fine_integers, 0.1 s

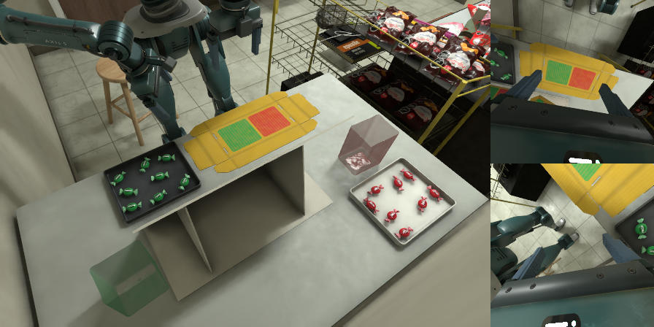R 346 -196 109, -7 36 -93, 81 -52 -26, 110. L 416 -15 200, 0 0 -100, 0 100 0, 110. Base. Camera 971 -383 652, -48 35 -81, 58 82 1
34609,-19588,10912,-24605,-12892,-1577,11000,41634,-1494,19962,0,31412,8,11000,0,0,0

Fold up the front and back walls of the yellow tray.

35546,-17919,10052,-23955,-16186,-1179,11000,41625,-1485,19937,-1,31415,0,11000,-7,-17,-1
